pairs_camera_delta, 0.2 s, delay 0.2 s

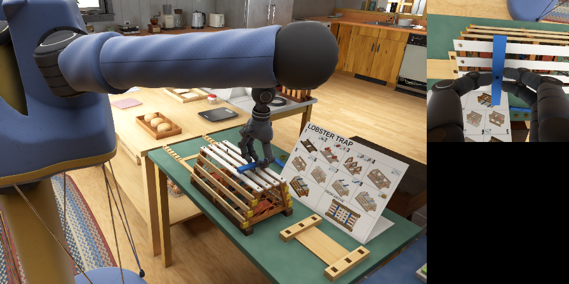R 150 75 1161, -3 88 48, -55 -42 73, 14, tips 0 -20 159, 15 17 160, -15 17 161. Camera 1575, 1 -89 -45

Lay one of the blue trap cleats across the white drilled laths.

position x=-3 y=+8 z=+4 rotation rx=+0.8 ry=+0.3 rz=-0.5 grip=-14 thumb thumb_x=+0 thumb_y=+7 thumb_z=-3 index index_x=+0 index_y=-5 index_z=-2 middle middle_x=+0 middle_y=-6 middle_z=-3
